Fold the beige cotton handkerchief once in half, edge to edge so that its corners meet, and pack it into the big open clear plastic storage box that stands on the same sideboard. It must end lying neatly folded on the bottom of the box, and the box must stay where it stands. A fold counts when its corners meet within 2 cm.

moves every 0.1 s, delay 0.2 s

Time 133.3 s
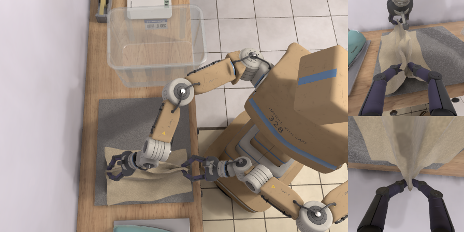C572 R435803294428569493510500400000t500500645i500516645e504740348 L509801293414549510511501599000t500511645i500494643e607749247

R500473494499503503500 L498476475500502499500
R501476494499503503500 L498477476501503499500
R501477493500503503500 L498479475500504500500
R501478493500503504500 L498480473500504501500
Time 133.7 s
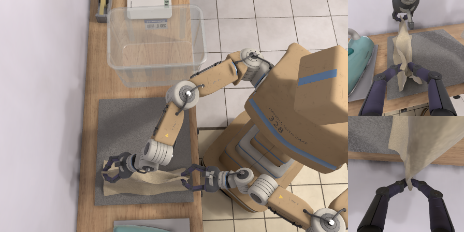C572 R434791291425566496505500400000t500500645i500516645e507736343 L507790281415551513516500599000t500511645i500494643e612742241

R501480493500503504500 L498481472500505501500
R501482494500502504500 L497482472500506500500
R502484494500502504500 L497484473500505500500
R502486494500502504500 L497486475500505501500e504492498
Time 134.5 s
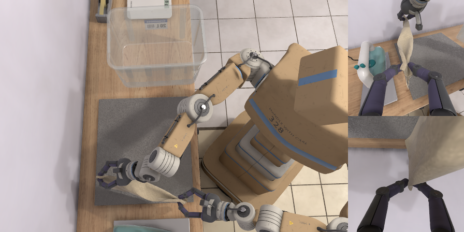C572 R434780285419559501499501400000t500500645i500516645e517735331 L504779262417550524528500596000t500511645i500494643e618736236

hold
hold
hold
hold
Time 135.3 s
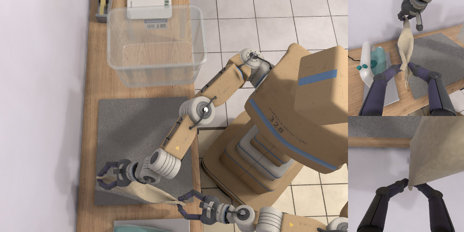C572 R434780285419559501499501400000t500500645i500516645e518735331 L504779262417550524528500596000t500511645i500494643e618736236

R503499503
hold
hold
hold
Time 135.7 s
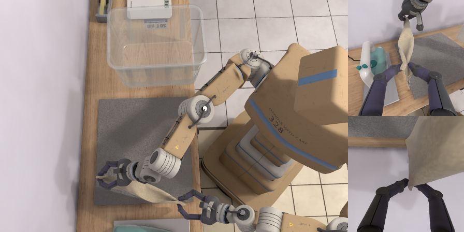C572 R434780286419559501499501400000t500500645i500516645e517735331 L504779262417550524528500596000t500511645i500494643e618736236

hold
hold
hold
hold
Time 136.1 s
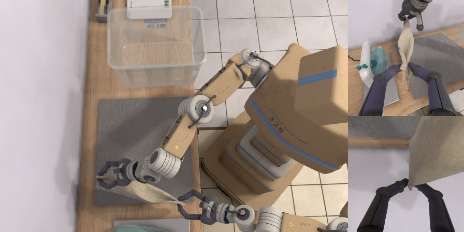C572 R434780286419559501499501400000t500500645i500516645e517735331 L504779262417550524528500596000t500511645i500494643e618736236

hold
hold
hold
hold
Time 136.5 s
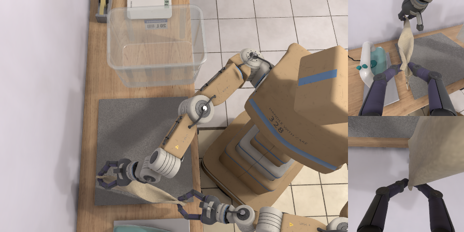C572 R434780286419559501499501400000t500500645i500516645e517735331 L504779262417550524528500596000t500511645i500494643e618736236

R504501504499500499500 L503501503e499498502
R505504506499501498500 L504505506e499498502
R505507508499502497500 L505509510499499501500e498500502
R506512510499502497500 L507513513499498501500
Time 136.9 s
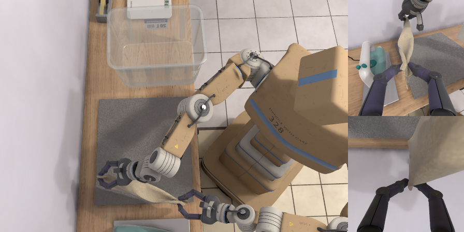C572 R434781286420560501498500400000t500500645i500516645e516735332 L505780263417550524528500596000t500511645i500494643e618735236

R507514513498502496500 L507516515
R508515515497503496500 L507517517499499500500
R508517516497503496500t500513492i500477490e489502512 L507518518498499501500
R507517516498503497500t500512494i500479492 L507517517497499501500
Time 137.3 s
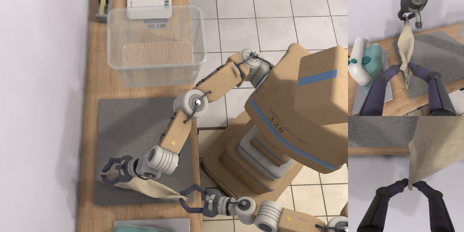C572 R436787291423564502495497400000t500500645i500516645e511735338 L507787269416550521526502597000t500511645i500494643e618737236

R507516517498503497500 L507518518497500501500
R507517518497503497500t500512493 L507518518497500501500
R506517519497503498500t500513493 L506516517496500501500
R506516518497504498500i500479491e493503513 L506516518496500501500
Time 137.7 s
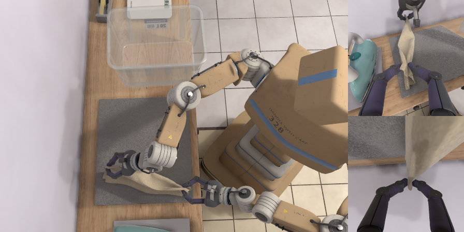C572 R439795298426568503490494401000t500499645i500515646e506736345 L509796276415549519525506597000t500511645i500494643e615740238

R506516518497504498500e494502511 L506517518496501501500
R507516518497504499500e494503512 L506516518496501501500
R507517518496504500500e493505510 L506516518496500501500
R507517518496505500500e495505510 L507517519496500501500
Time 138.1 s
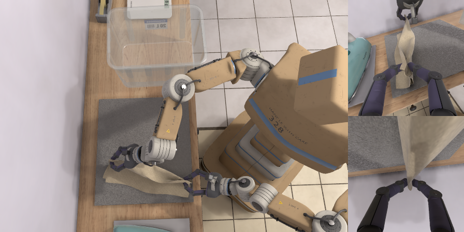C572 R441803306428569504485489402000t500499645i500515646e502737352 L511803284415549516526513596000t500511645i500494643e612744241

R507517519496505500500e495505508 L506516518495500501500
R507516518497504500500e494509510 L506516518495500501500
R507515519497503501500e493511514 L507515520496500502500
R507515520497502501500e493510515 L507515520496500501500
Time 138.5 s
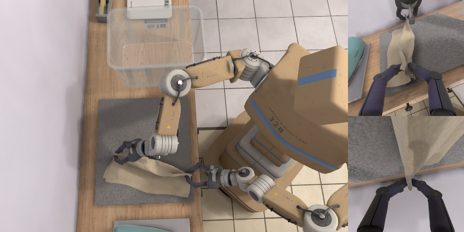C572 R443811314428569505478484404000t500499645i500515646e500739357 L513811292414549513525520595000t500511645i500494643e608748246

R507513518e495507513 L506514518497499501500
R506511517498500500500e495506515 L506512517497500501500
R505508513 L505508513
R504505509499500500500 L504504509499500500500
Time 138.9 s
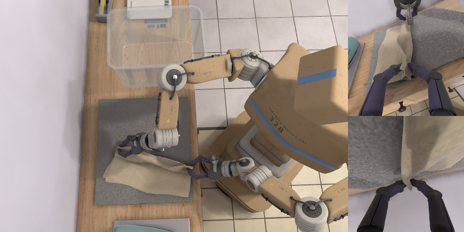C572 R445818322427569503477480405000t500499645i500515646e497742364 L515818300413548510525525594000t500511645i500494643e604753251

R503501504 L503501504
hold
hold
hold
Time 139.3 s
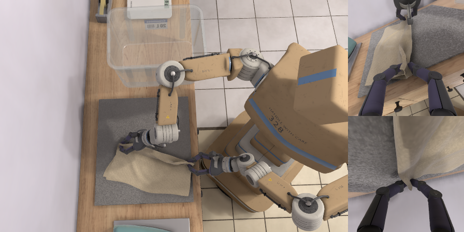C572 R446820324427569503477479405000t500499645i500515646e496743367 L516819302413548510525525594000t500511645i500494643e604754253

hold
R501498500
R500497498
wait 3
R502500503 L502500502
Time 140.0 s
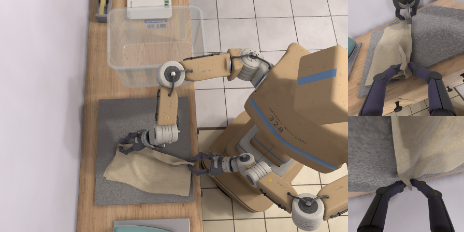C572 R445819323427569503477479405000t500499645i500515646e496743366 L516819302413548510525525594000t500511645i500494643e604754253

R503501505i500480491 L503501505
R503501506t500506496i500484494 L503502506t500492496i500509496
R503500506500500501500t500494499i500493498 L502501505t500501500i500497501
R503499506t500482501i500504501 L502500504t500510501i500486503
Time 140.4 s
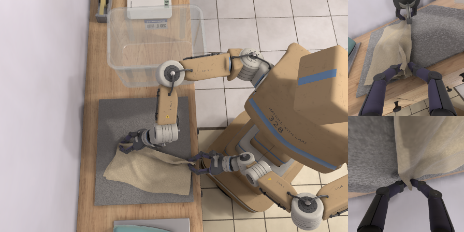C572 R446820325427569503477479405000t500498645i500514646e496743368 L516820304413549510525525594000t500511645i500494643e603754254

R503498506t500486501i500503501 L502499503t500509501i500487503
R504498506t500484501i500511501 L502498502t500512501i500485502
R504497507t500493500i500506500 L503497501t500505500i500492501
R503494506t500494500i500507500 L507497500t500505500i500494500
